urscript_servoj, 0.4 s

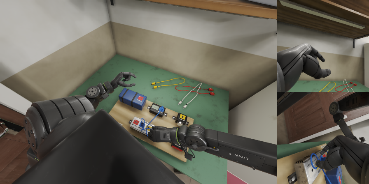R joints 79 24 -119 121 -92 16 121, 261 80 96, 14 41 -90, -71 67 19, 11, tips 13 23 104, 13 56 105, 6 36 63, -8 33 56, -18 33 50. L joints -36 16 34 129 119 -33 -36, 375 306 240, 66 -69 -30, -67 -37 -64, 15, tips 13 -20 105, 13 -59 105, 6 -37 62, -8 -34 55, -18 -33 50. Torso joints 774. Base. Head 40 53. Camera 108 49 636, 46 39 -80, 65 -76 0
servoj([1.3869, 0.4180, -2.0810, 2.1039, -1.6110, 0.2862, 2.1200]) # right
rq_move(222) # right
set_thumb([0.013, 0.023, 0.104]) # right
set_index([0.013, 0.056, 0.105]) # right
set_middle([0.006, 0.036, 0.063]) # right
set_ring([-0.008, 0.033, 0.056]) # right
set_little([-0.018, 0.033, 0.050]) # right
servoj([-0.6304, 0.2857, 0.5941, 2.2552, 2.0809, -0.5738, -0.6218]) # left
rq_move(208) # left
set_thumb([0.013, -0.020, 0.105]) # left
set_index([0.013, -0.059, 0.105]) # left
set_middle([0.006, -0.037, 0.062]) # left
set_ring([-0.008, -0.034, 0.055]) # left
set_little([-0.018, -0.033, 0.050]) # left
set_torso([0.774])
set_base([0.000, 0.000, 0.0000])
set_head([0.7030, 0.9279])

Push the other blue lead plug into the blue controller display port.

servoj([1.1840, 0.5285, -1.8898, 2.1515, -2.0796, 0.4277, 2.7167]) # right
set_thumb([0.013, 0.022, 0.104]) # right
set_index([0.013, 0.055, 0.105]) # right
set_middle([0.006, 0.036, 0.062]) # right
set_ring([-0.008, 0.034, 0.056]) # right
set_little([-0.018, 0.033, 0.049]) # right
servoj([-0.6308, 0.2868, 0.5946, 2.2560, 2.0806, -0.5728, -0.6203]) # left
rq_move(209) # left
set_index([0.013, -0.058, 0.105]) # left
set_middle([0.005, -0.036, 0.062]) # left
set_ring([-0.009, -0.034, 0.056]) # left
set_base([0.000, 0.000, -0.0001])
